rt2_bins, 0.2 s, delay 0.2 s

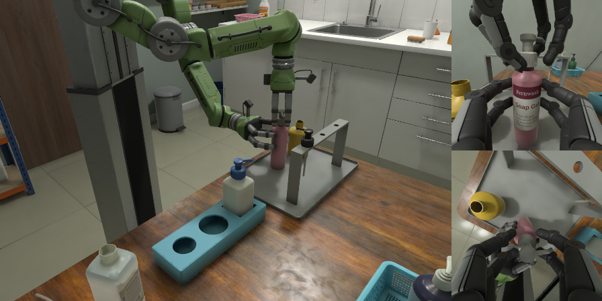R 462 -21 168, 4 -8 -100, 12 -99 8, 32, tips 19 -24 147, 18 23 146, -18 24 147, -18 -23 147. L 457 -18 107, 89 -46 0, -46 -89 0, 41, tips 19 28 146, 18 -28 146, -18 -28 146, -18 29 146. Base. Camera 555 -919 558, -25 84 -48, 96 27 -2

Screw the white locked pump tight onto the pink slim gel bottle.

0 128 129 129 128 128 127 211 128 131 128 128 124 128 128 125 128 128 131 128 128 128 128 128 128 128 202 128 128 128 128 128 128 128 128 128 128 128 128 128 128 128
